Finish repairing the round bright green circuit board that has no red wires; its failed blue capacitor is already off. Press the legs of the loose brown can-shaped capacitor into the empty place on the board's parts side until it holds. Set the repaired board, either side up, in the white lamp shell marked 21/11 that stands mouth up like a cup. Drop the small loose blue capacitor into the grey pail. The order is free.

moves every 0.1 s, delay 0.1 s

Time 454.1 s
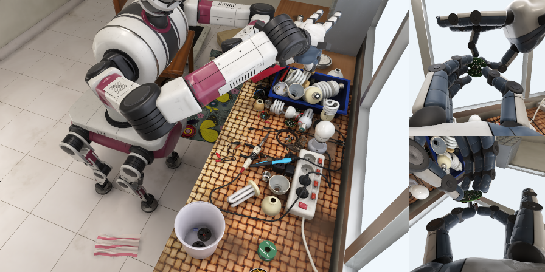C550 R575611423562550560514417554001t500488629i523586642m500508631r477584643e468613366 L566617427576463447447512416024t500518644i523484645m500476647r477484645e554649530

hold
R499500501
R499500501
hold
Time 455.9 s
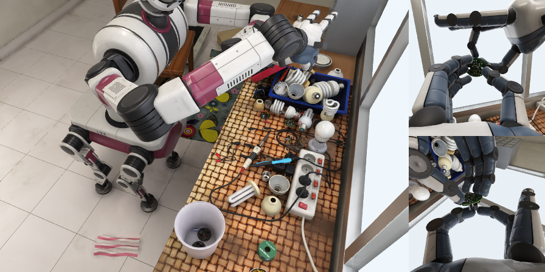C550 R573611424562550560513417554002t500488629i523585642m500508631r477584643e467613365 L566617428576463447447512416024t500518644i523484645m500476647r477484645e554649530

Rt500495500i500504497m500505500
Rt500489500i500511492m500510500r500508494
Rt500489500i500510493r500509494
Rt500490500i500516488r500514490
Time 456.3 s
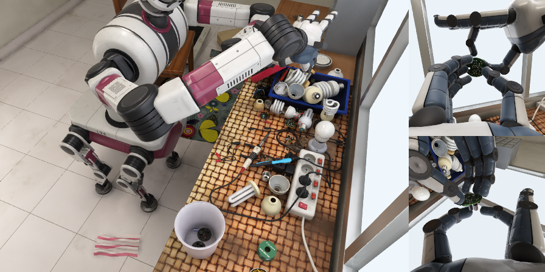C550 R573611424562550560514417554016t500481629i523587641m500515631r477587641e467613365 L566617428576463447447512416024t500518644i523484645m500476647r477484645e554649530

Rt500496500i500513490r500511492
Rt500502500i500508494r500507494
R503499498i500504497r500505496
R506498495i500504496r500504496
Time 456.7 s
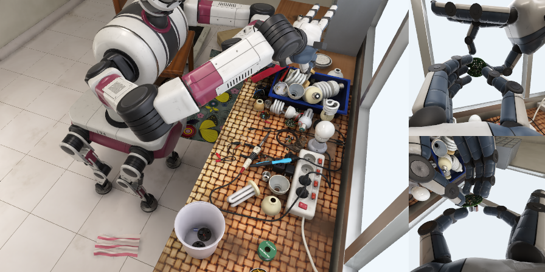C550 R573611424562550560514417554025t500476629i523598633m500519631r477599633e467613365 L566617427576463447447512416024t500518644i523484645m500476647r477484645e554649530

R507498495r500504496
R506499495t500501500i500504496r500504496
R504504496i500504496
R502509496i500504496
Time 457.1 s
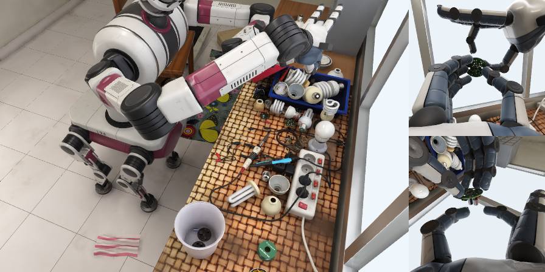C550 R576611422562550560514417554023t500479629i523598633m500519631r477599632e469613366 L566617427576463447447512416024t500518644i523484645m500476647r477484645e554649530

R501512495
R501512495
R500508497
Ri500504496
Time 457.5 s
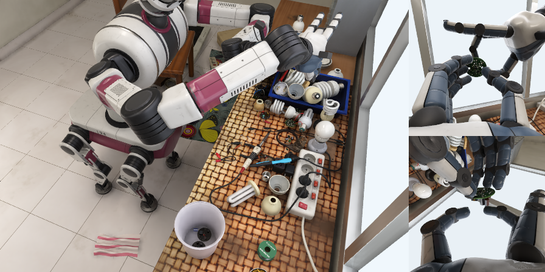C550 R576615420562550560514417554023t500479629i523598633m500519631r477599632e469615365 L566617427576463447447512416024t500518644i523484645m500476647r477484645e554649530

hold
hold
R499501500
R498501501i500504496
R498500502
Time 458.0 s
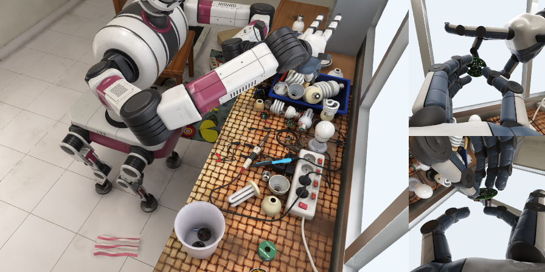C550 R576616420562550560514417554023t500479629i523597634m500519631r477599632e468616364 L566617427576463447447512416024t500518644i523484645m500476647r477484645e554649530

R498500502
R498500502
R497500502i500504497
R497500502
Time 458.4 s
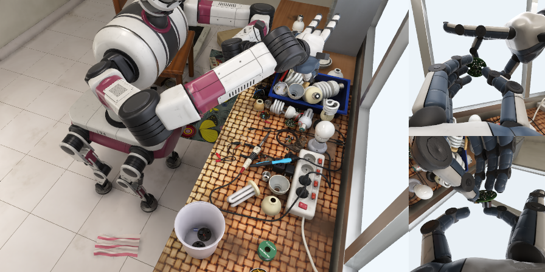C550 R575616421562550560514417554023t500479629i523597634m500519631r477599632e468616364 L566617427576463447447512416024t500518644i523484645m500476647r477484645e554649530

R497501502
R497501502i500504496
R497501503
R497501503i500504497
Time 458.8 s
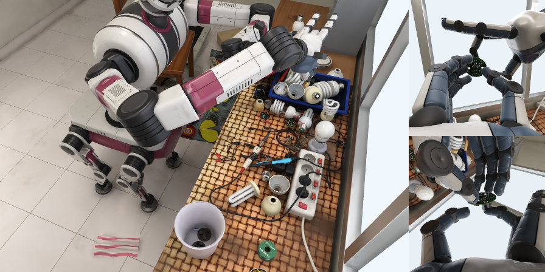C550 R574616422562550560514417554023t500479629i523600632m500519631r477599632e467615364 L566617428576463447447512416024t500518644i523484645m500476647r477484645e554649530

R497501502i500502498
R497501502i500504496
Ri500502498
Rm500499500
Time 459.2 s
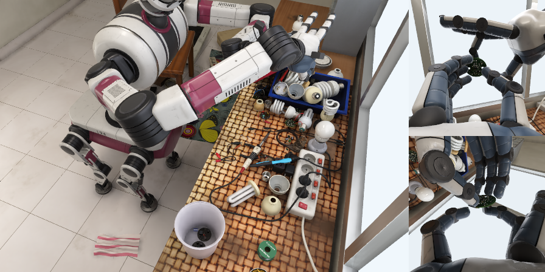C550 R573616422562550560514417554023t500479629i523602630m500519631r477599632e466615363 L566617428576463447447512416024t500518644i523484645m500476647r477484645e554649530

hold
R499501501
hold
R500500500
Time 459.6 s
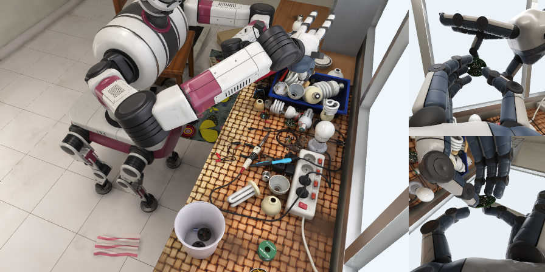C550 R573616422562550560514417554022t500479629i523603629m500519630r477599632e466615363 L566617428576463447447512416024t500518644i523484645m500476647r477484645e554649530

R506498493
R512495484
R513492471
R508491460 L499500499
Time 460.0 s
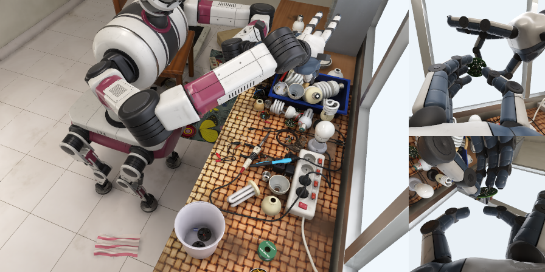C550 R576615418562550560514417554022t500479629i523603629m500518631r477599632e467616364 L566617427576463447447512416024t500518644i523484645m500476647r477484645e554649530

R495493454m500501500 L498502495503501501500
R483496452 L497505491507502502500
R477497451 L494508486512503502500
R476497451 L493511483515503503500e498491494
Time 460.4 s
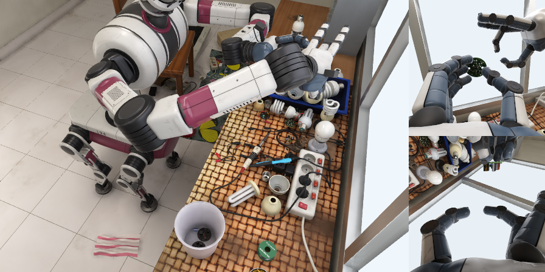C550 R572612398562550560513417554023t500479629i523603629m500519631r477599632e465617362 L565618425576468443445517418024t500518644i523484645m500476647r477484645e554648530

R476497452 L493513480517504504500
R475497452 L493513479517505504500
R475497452 L493513479517506503500
R475497452 L494513479517506503500
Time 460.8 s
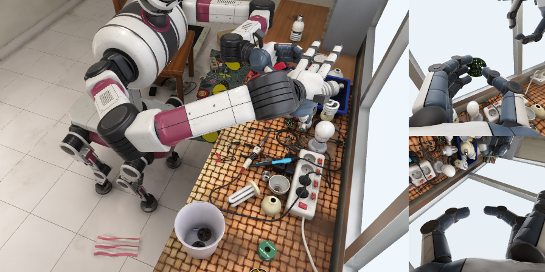C550 R562611378562549560513417554023t500479629i523603629m500519631r477599632e457619357 L562624416573487433439533427024t500518644i523484645m500476647r477484645e553643527

R471500455499502500500 L494514480517507503500
R466503459499504500500 L495515480518507503500
R461506464500506501500 L496516481518508503500
R458509469500507501500 L497518482517508503500
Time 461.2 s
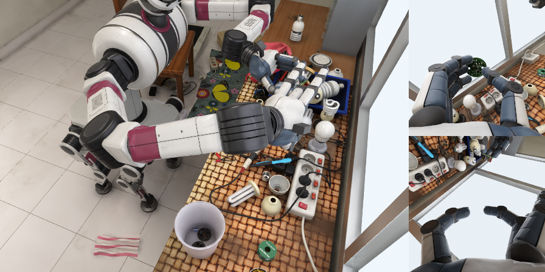C550 R548611359565550558515417554023t500479629i523603629m500519631r477599632e448621353 L560631407566507426432547444024t500518644i523484645m500476647r477484645e552636524

R456510471500507500500 L497519482516509502500e497491492
R455510471500507500500 L497518481516509502500e496491491
R455510471500508501500 L498518482516510503500
R455509471500508501500 L497517482515510502500
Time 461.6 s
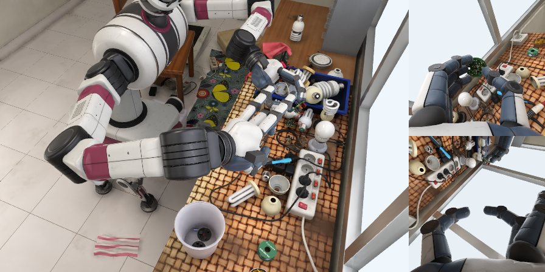C550 R530616346571550550521417552023t500479629i523603629m500519631r477599632e430627348 L559639399556528422424555465024t500518644i523484645m500476647r477484645e551632520

R455510471500507500500e465518499 L497518482515510502500
R457511471500507500500e468519500 L498519481515511502500
R458510472500508501500e470516502 L498518482515512503500
R460507475500507501500 L497517482514512502500
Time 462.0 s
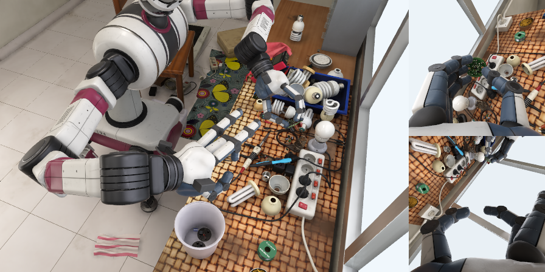C550 R511620334576550541527417549023t500479629i523603629m500519631r477599632e413634347 L557648391543547423419558490024t500518644i523484645m500476647r477483645e548627515

R468506480500505500500 L498517482513512502500
R478507485500504500500 L499520481513512503500
R489504492 L499519481513513503500
L497519481513514502500
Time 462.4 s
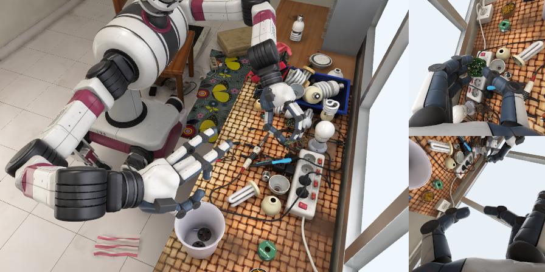C550 R499623326579549535531417547023t500479629i523603629m500519631r477599632e403639348 L556656383527563427418554516024t500518644i523484645m500476647r477483645e544626506

L497522481512514502500
L498528482511513503500
L499536488508509502500
L499541494504504500500
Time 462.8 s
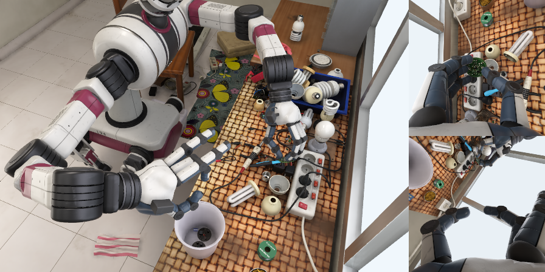C550 R499623326579550535531417547023t500479629i523603629m500519631r477599632e403639348 L555667375511575435421546541025t500518644i523484645m500476647r477483645e537632493

L500535498501501500500
L500524500
L500513500
L500507500
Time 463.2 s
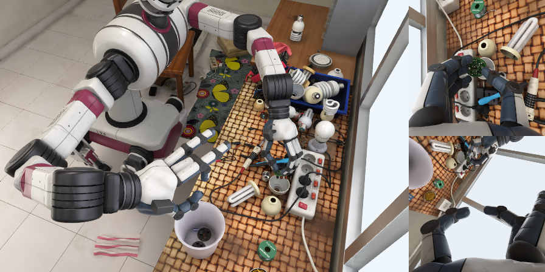C550 R499622326579550535531417547023t500479629i523603629m500519631r477599632e403639348 L554680375509577437422545543025t500518644i523484645m500476647r477483645e536639490

hold
hold
hold
L501509500
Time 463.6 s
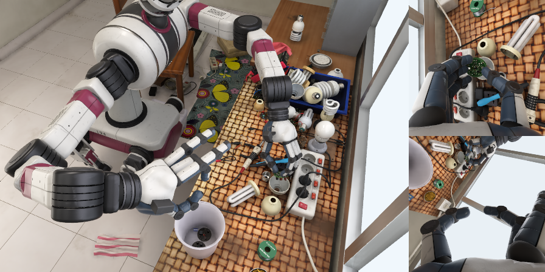C550 R499622326579550535531417547023t500479629i523603629m500519631r477599632e403639348 L554681374509577437422545543025t500518644i523484645m500476647r477483645e536640490

L501518499
L501519499
L500513499
L500508500
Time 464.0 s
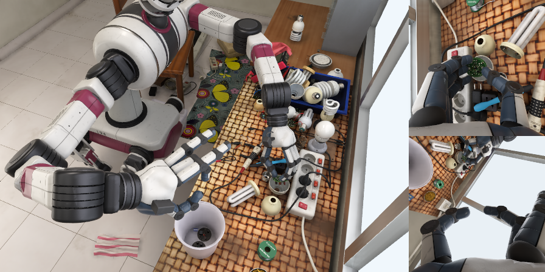C550 R499623326579550535531417547023t500479629i523603629m500519631r477599632e403639348 L555687374509577437422545543025t500518644i523484645m500476647r477483645e536643490

L500507500
L501506500
L500505500
L500503500
